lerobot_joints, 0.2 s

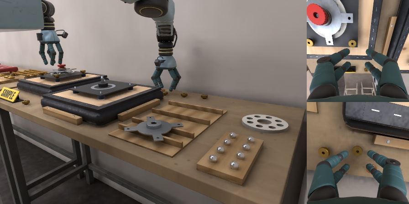R joints 75 16 -97 47 86 -72 -67, 591 -151 33, 0 0 -100, -18 98 0, 42, tips 18 -29 131, 19 29 131, -19 29 131, -19 -29 131. L joints 65 83 -76 133 -100 84 -40, 346 294 148, 0 0 -100, 0 -100 0, 36, tips 18 26 131, 19 -26 131, -19 -26 131, -19 26 131. Torso joints 738. Base. Camera -182 -669 255, 76 58 -30, 60 -80 -3
{"right_j1.pos": 74.7, "right_j2.pos": 15.8, "right_j3.pos": -97.0, "right_j4.pos": 47.0, "right_j5.pos": 86.5, "right_j6.pos": -71.6, "right_j7.pos": -67.5, "right_grip.pos": 38, "right_thumb_x.pos": 18.4, "right_thumb_y.pos": -29.1, "right_thumb_z.pos": 131.2, "right_index_x.pos": 18.6, "right_index_y.pos": 29.4, "right_index_z.pos": 131.3, "right_middle_x.pos": -18.6, "right_middle_y.pos": 28.6, "right_middle_z.pos": 131.0, "right_ring_x.pos": -18.6, "right_ring_y.pos": -29.0, "right_ring_z.pos": 130.9, "left_j1.pos": 64.9, "left_j2.pos": 83.2, "left_j3.pos": -76.0, "left_j4.pos": 132.8, "left_j5.pos": -99.7, "left_j6.pos": 84.2, "left_j7.pos": -40.3, "left_grip.pos": 32, "left_thumb_x.pos": 18.5, "left_thumb_y.pos": 25.8, "left_thumb_z.pos": 131.2, "left_index_x.pos": 18.6, "left_index_y.pos": -26.0, "left_index_z.pos": 131.2, "left_middle_x.pos": -18.6, "left_middle_y.pos": -25.6, "left_middle_z.pos": 131.1, "left_ring_x.pos": -18.6, "left_ring_y.pos": 25.8, "left_ring_z.pos": 131.1, "t1.pos": 737.7, "forward.pos": 0.0, "left.pos": 0.0, "turn_left.pos": 0.0}

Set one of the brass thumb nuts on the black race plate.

{"right_j1.pos": 73.5, "right_j2.pos": 14.8, "right_j3.pos": -97.0, "right_j4.pos": 45.0, "right_j5.pos": 86.2, "right_j6.pos": -70.7, "right_j7.pos": -68.4, "right_grip.pos": 37, "right_thumb_x.pos": 18.4, "right_thumb_y.pos": -28.6, "right_thumb_z.pos": 131.2, "right_index_x.pos": 18.6, "right_index_y.pos": 28.6, "right_index_z.pos": 131.3, "right_middle_x.pos": -18.6, "right_middle_y.pos": 28.9, "right_middle_z.pos": 131.1, "right_ring_x.pos": -18.6, "right_ring_y.pos": -29.1, "right_ring_z.pos": 130.8, "left_j1.pos": 64.9, "left_j2.pos": 83.2, "left_j3.pos": -76.0, "left_j4.pos": 132.8, "left_j5.pos": -99.6, "left_j6.pos": 84.2, "left_j7.pos": -40.3, "left_grip.pos": 32, "left_thumb_x.pos": 18.5, "left_thumb_y.pos": 25.7, "left_thumb_z.pos": 131.2, "left_index_x.pos": 18.6, "left_index_y.pos": -25.6, "left_index_z.pos": 131.1, "left_middle_x.pos": -18.6, "left_middle_y.pos": -25.9, "left_middle_z.pos": 131.4, "left_ring_x.pos": -18.6, "left_ring_y.pos": 25.4, "left_ring_z.pos": 130.5, "t1.pos": 737.7, "forward.pos": 0.0, "left.pos": -0.1, "turn_left.pos": 0.0}
